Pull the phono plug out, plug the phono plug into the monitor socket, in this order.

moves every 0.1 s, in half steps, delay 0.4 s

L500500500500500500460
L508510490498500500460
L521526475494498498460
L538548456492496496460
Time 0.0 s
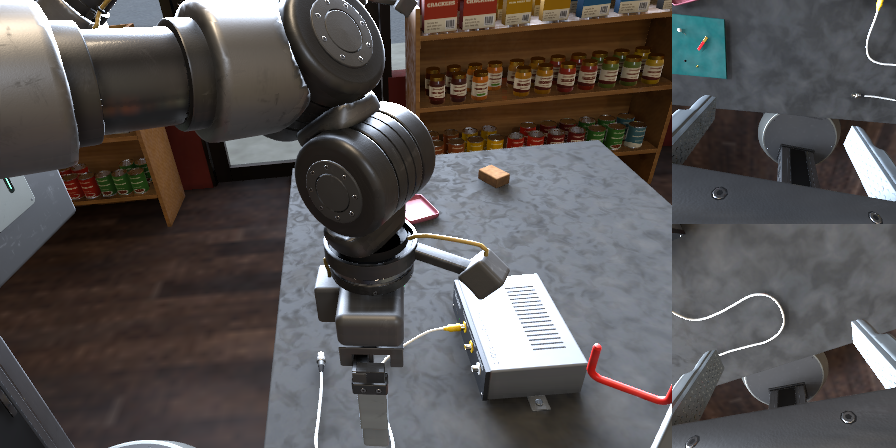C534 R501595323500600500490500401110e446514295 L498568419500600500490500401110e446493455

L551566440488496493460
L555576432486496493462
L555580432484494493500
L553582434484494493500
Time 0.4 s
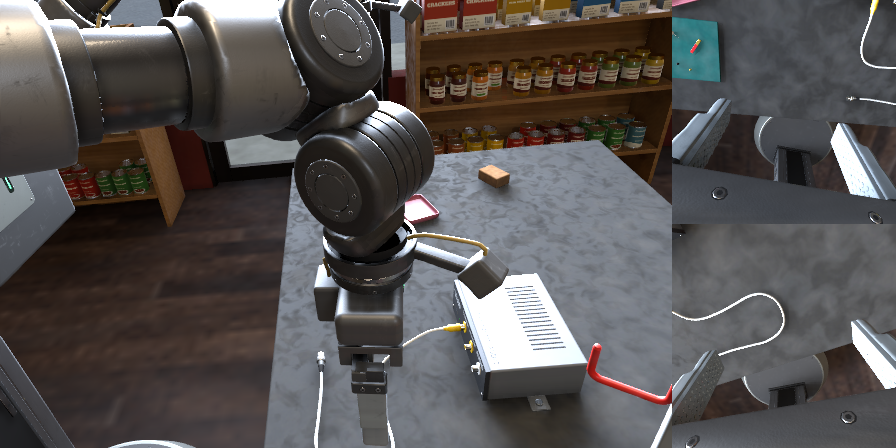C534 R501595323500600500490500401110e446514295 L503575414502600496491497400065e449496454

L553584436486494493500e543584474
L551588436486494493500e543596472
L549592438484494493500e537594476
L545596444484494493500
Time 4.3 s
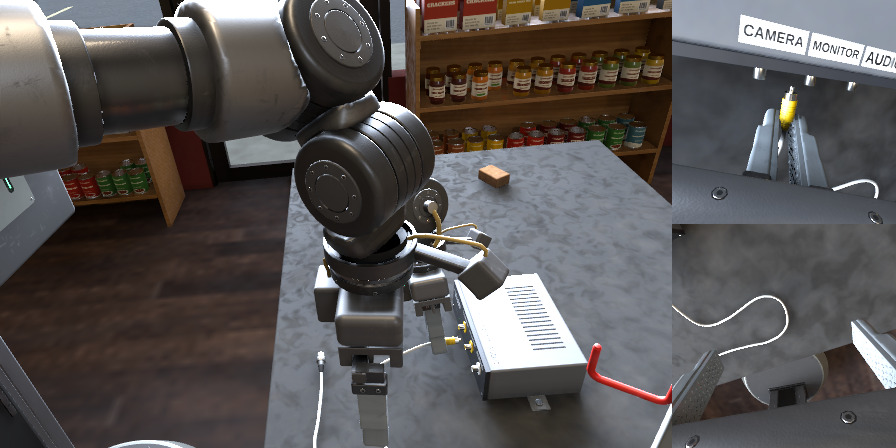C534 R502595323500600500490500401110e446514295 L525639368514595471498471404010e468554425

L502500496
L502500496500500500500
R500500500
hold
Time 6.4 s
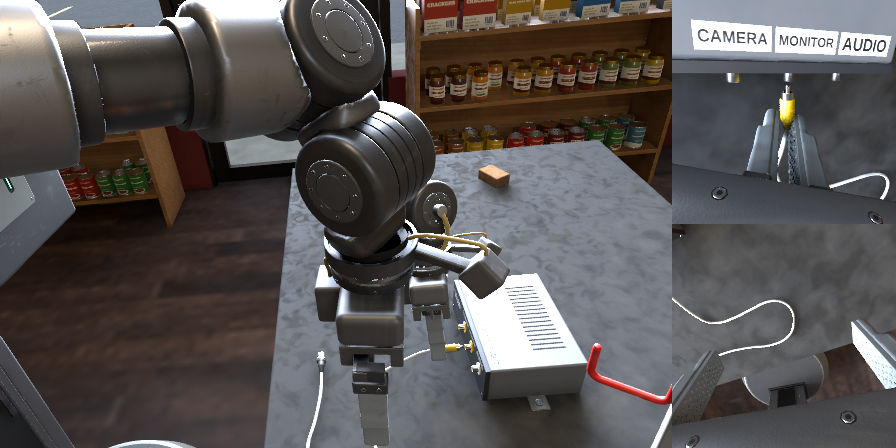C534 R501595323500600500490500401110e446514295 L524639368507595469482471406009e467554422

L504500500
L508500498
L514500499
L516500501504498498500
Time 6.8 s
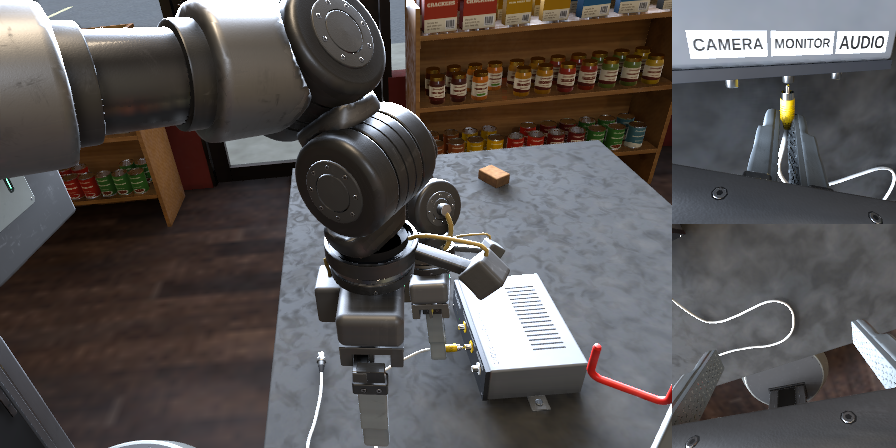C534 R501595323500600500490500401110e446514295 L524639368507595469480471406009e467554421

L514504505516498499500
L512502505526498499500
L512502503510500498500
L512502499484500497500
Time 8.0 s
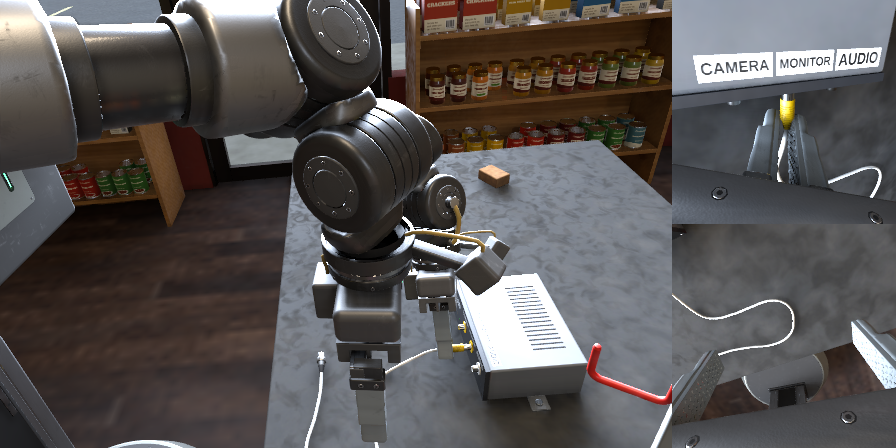C534 R501594323500600500490500401110e446514295 L526639367506593464480466408009e466558418

L518502499464500494500
L520500499460500494500
R506504500 L520500501482498497500
L520502503510496496500
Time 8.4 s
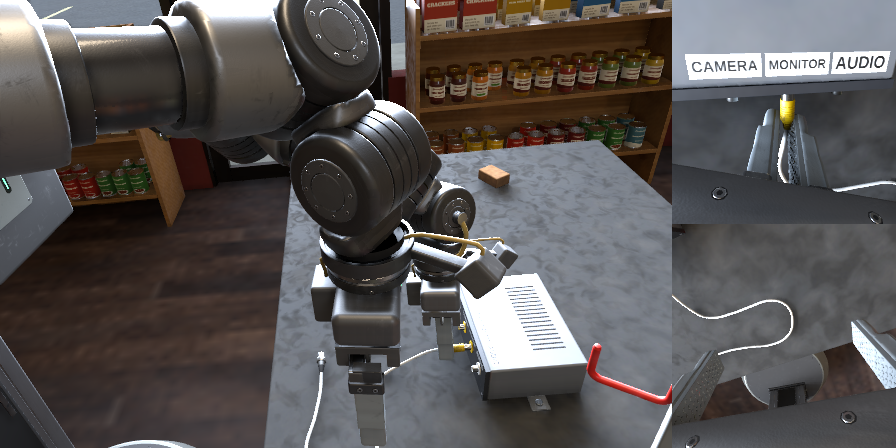C534 R501594323500600500490500401110e446514296 L526639368506597476480477405010e463559407

R504504498 L520500503522496495500
hold
L520498501
hold
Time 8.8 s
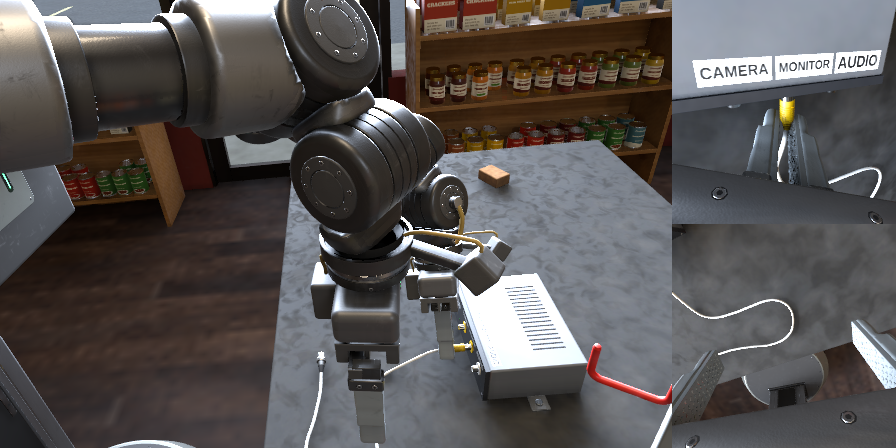C534 R501594324500600500490500401110e446514295 L527639367506593463480465409010e466559417

hold
L520500505514498497500e482510449
L522500505526498495500e475510427
L522502505514498495500e491498474
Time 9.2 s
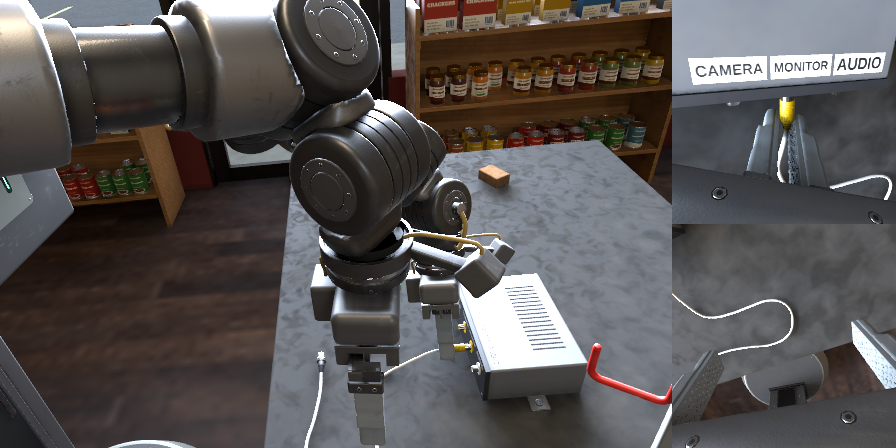C534 R501594324500600500490500401110e446514295 L527639367506595469480471406010e464559411

L522502501486500493500e518486555
L524502501464500494500
L524500501460500494500
L522500503484498493500
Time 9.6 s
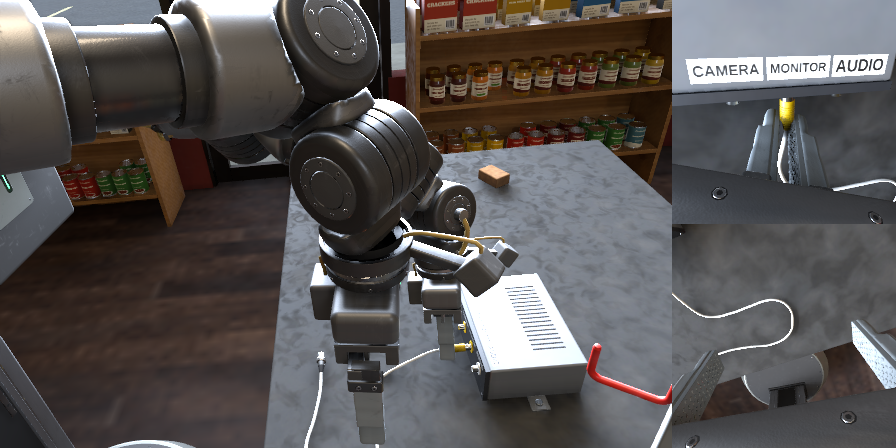C534 R500594323500600500490500401110e446514295 L527639368506598479481481404010e462560403

L522500505514496495500
L522498505524496495500
hold
hold
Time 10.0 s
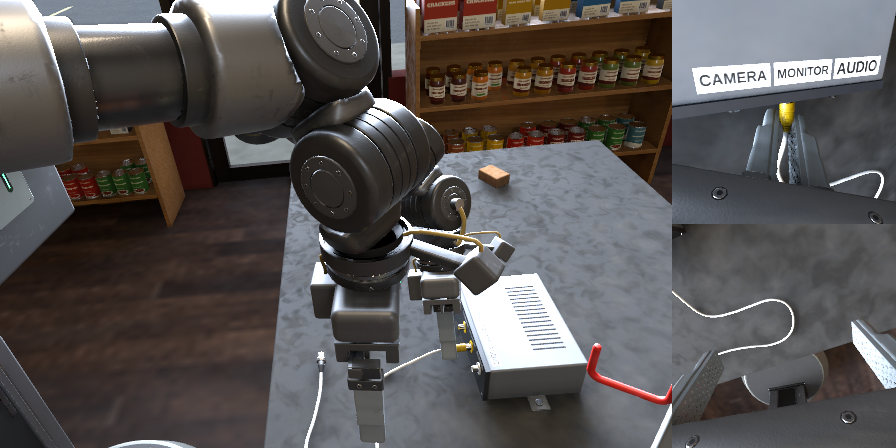C534 R501594324500600500490500401110e446514295 L527639367506591460479462410010e467559420

L520498503
hold
hold
L508500502500498498500
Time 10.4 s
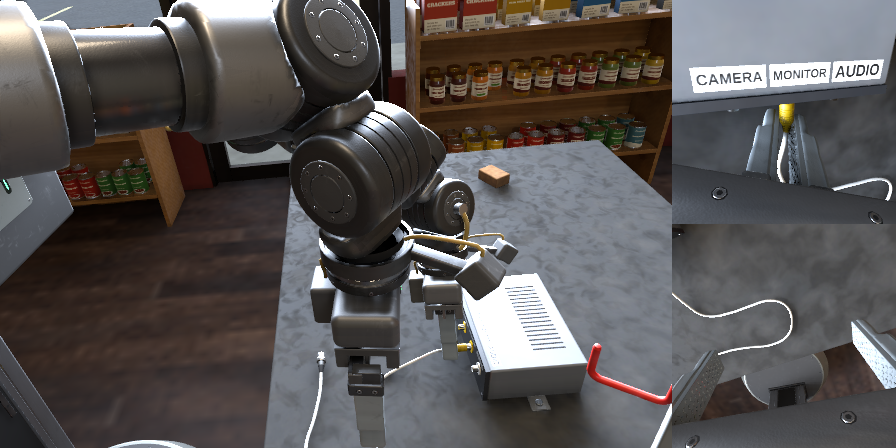C534 R501594323500600500490500401110e446514295 L528639367507595470480472406010e464559411

L498500502500500500500
L496498502
hold
hold
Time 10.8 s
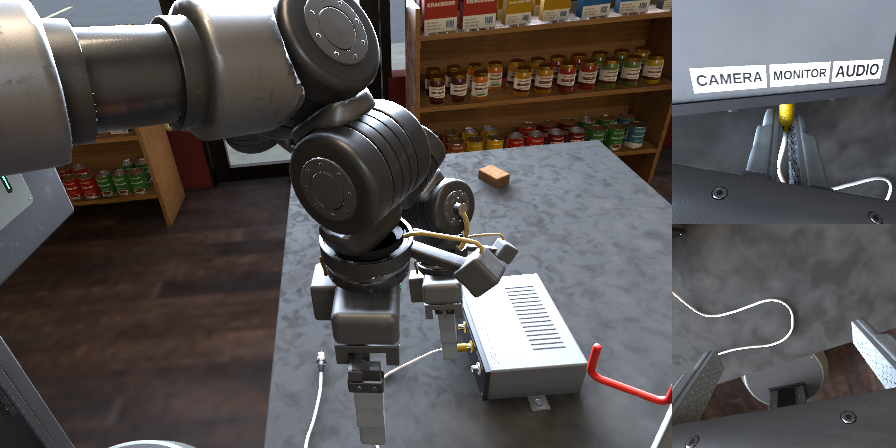C534 R501594323500600500490500401110e446514295 L528639367507595470480471406010e464559411

R498498500
hold
hold
hold
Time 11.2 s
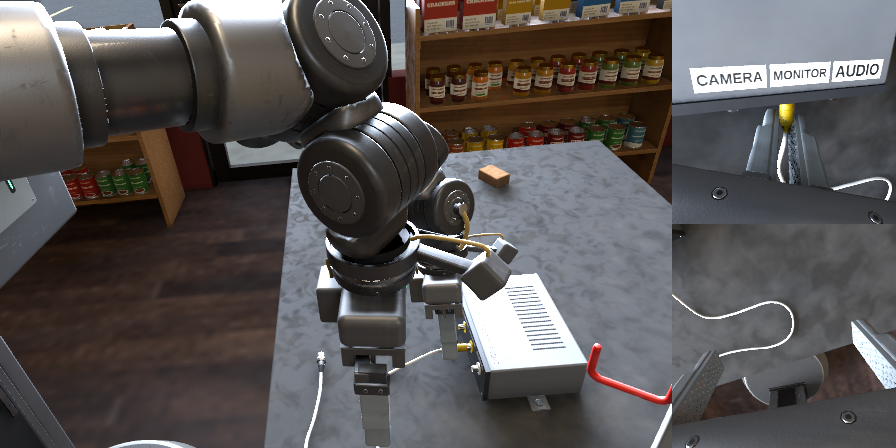C534 R502595323500600500490500401110e446514295 L528639367507595470480471406010e465558413

L498498502500500500524
L500498502
hold
L500496502
L500482506
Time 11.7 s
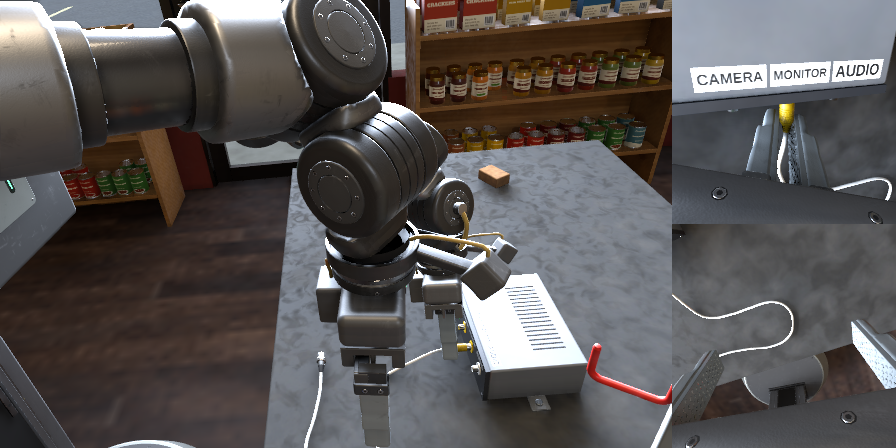C534 R502595323500600500490500401110e446514295 L528639367507595470480471406010e465558414

R500500500 L497462512
L495432522
L493410530
L492400534
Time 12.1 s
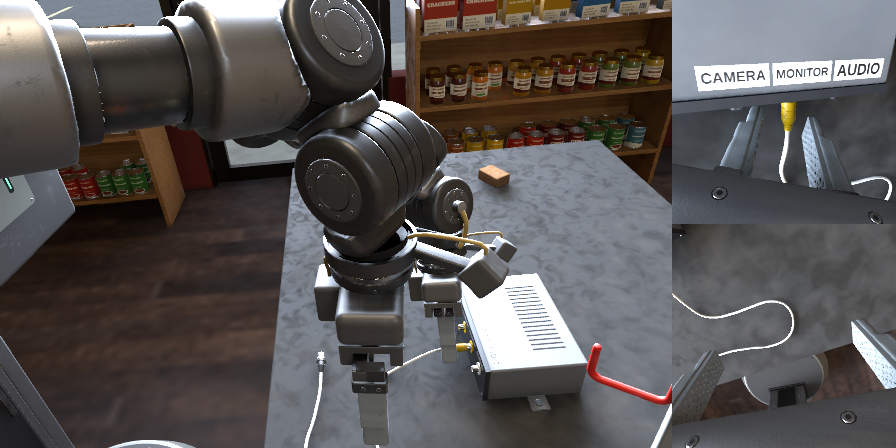C534 R501595323500600500490500401110e446514295 L528639368507595470480471406034e465557414

L491406530
L493440518
L498474508
hold
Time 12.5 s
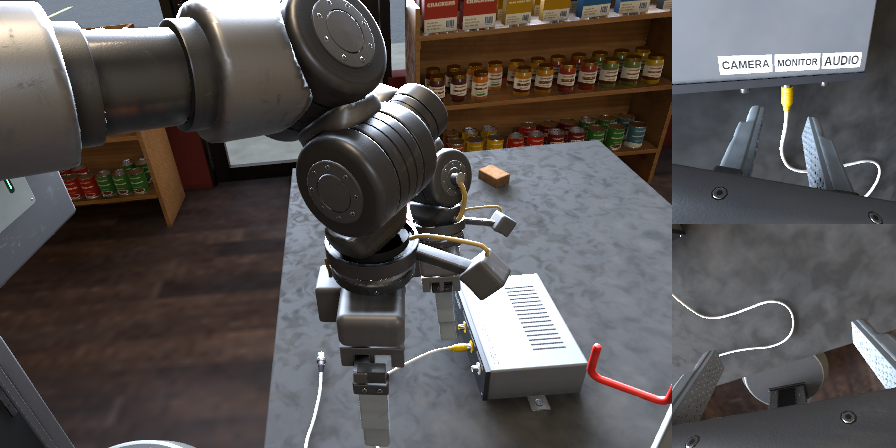C534 R501595323500600500490500401110e446514295 L527625372507595470480471406034e467546424

hold
hold
hold
hold
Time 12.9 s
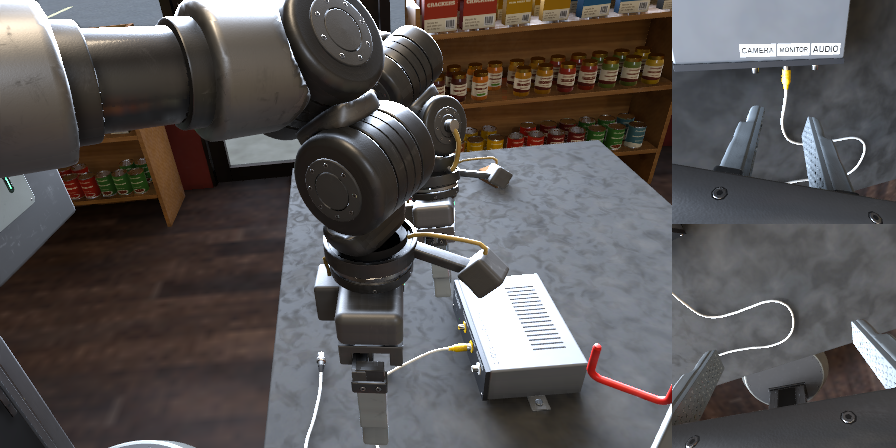C534 R501595323500600500490500401110e446514295 L526615375507595470480471406034e467541428

hold
hold
hold
hold
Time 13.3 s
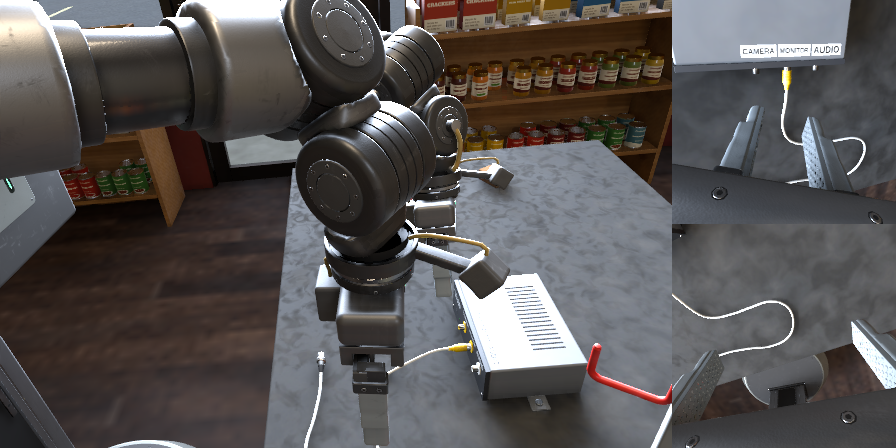C534 R501595323500600500490500401110e446514295 L526615376507595470480471406034e467541428

hold
hold
hold
hold
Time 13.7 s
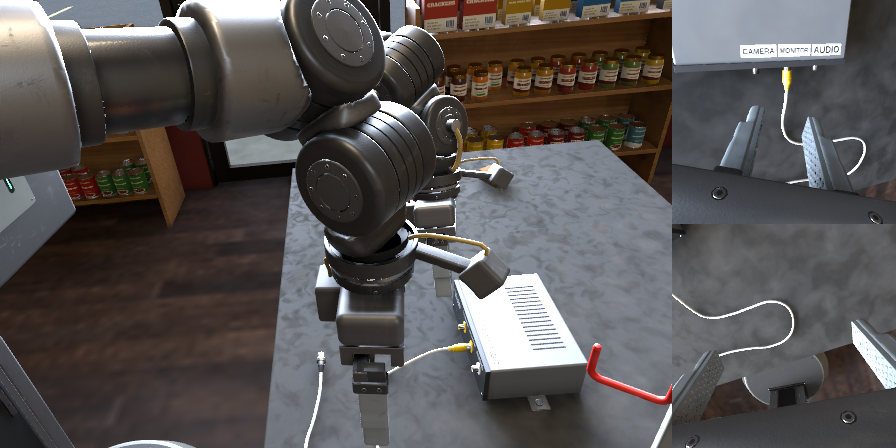C534 R501595323500600500490500401110e446514295 L526615375507595470480471406034e467541428

hold
hold
hold
hold
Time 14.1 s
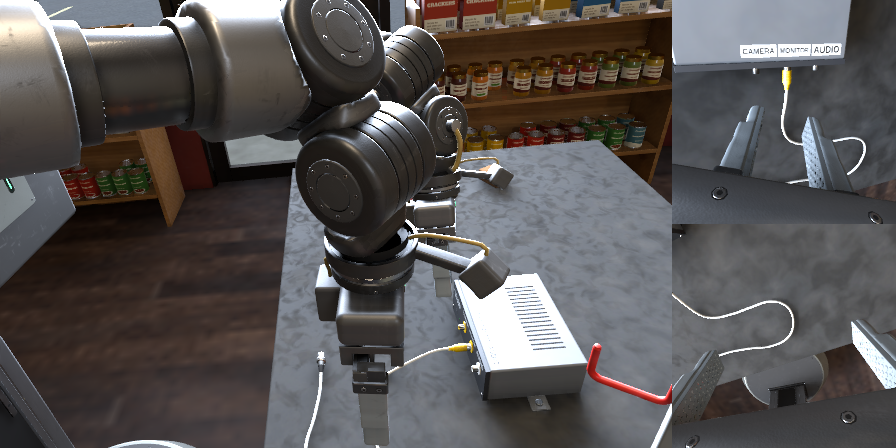C534 R501595323500600500490500401110e446514295 L526615375507595470480471406034e467541428

done
